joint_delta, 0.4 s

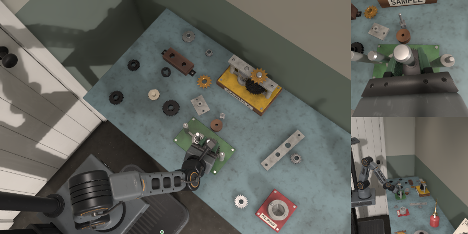R joints 34 13 132 -75 -37 -138, 483 -158 64, 81 14 -57, 18 -98 1, 38. Torso joints 429. Base. Camera 286 -322 1251, 16 26 -95, 65 -76 -10

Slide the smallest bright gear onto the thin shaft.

R517396496339502683500 B500500500
